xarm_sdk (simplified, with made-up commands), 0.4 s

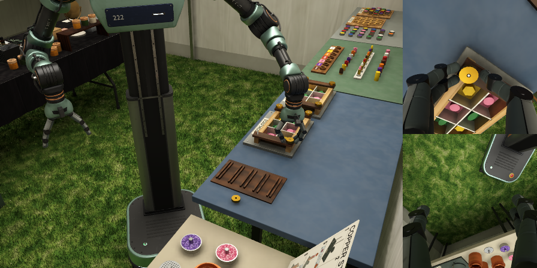R 269 -309 192, 0 0 -100, -38 92 0, 126, tips 0 -75 146, 12 74 147, -12 74 147. L 302 517 73, 0 0 -100, -17 -99 0, 31, tips 0 25 146, 12 -24 146, -12 -24 146. Base. Camera 1405 -13 881, -83 13 -55, 18 98 -4
right.set_servo_cartesian([269.2, -308.9, 192.1, 179.8, -0.1, -157.5])
right.set_gripper_position(850)
right.move_thumb(0.0, -74.9, 145.6)
right.move_index(11.5, 73.7, 146.7)
right.move_middle(-11.5, 73.7, 146.7)
left.set_servo_cartesian([302.0, 516.5, 73.0, -179.9, -0.1, -9.9])
left.set_gripper_position(212)
left.move_thumb(0.0, 24.7, 145.6)
left.move_index(11.5, -23.6, 146.2)
left.move_middle(-11.5, -24.2, 146.4)
base.move(0.0, 0.0, 0.0)

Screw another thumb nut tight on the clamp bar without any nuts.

right.set_servo_cartesian([269.2, -308.7, 192.2, 179.7, -0.1, -157.5])
right.move_middle(-11.5, 73.6, 146.8)
left.set_servo_cartesian([303.9, 516.9, 73.1, -179.9, 0.1, 32.4])
left.set_gripper_position(116)
left.move_thumb(0.0, 17.0, 145.6)
left.move_index(11.5, -17.1, 146.2)
left.move_middle(-11.5, -20.2, 146.6)
base.move(-0.1, 0.1, 0.0)
